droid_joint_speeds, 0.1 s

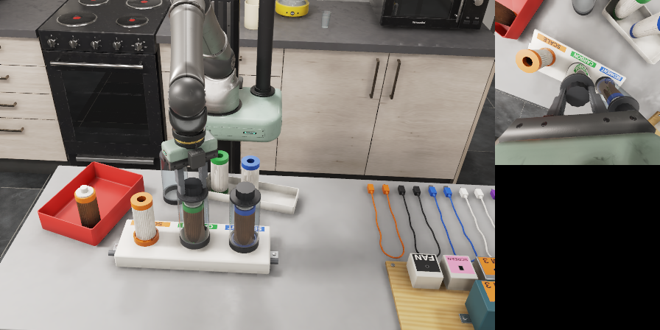R joints 10 38 18 73 -12 71 -24, 650 6 212, 0 0 -100, -53 85 0, 41. Torso joints 579. Base. Camera 1514 161 911, -81 -3 -59, -5 100 2

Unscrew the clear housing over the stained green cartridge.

[0.31, 0.09, 0.53, 0.00, -0.36, 0.05, -1.88, 0.72, 0.006, 0.000, 0.000, 0.00]
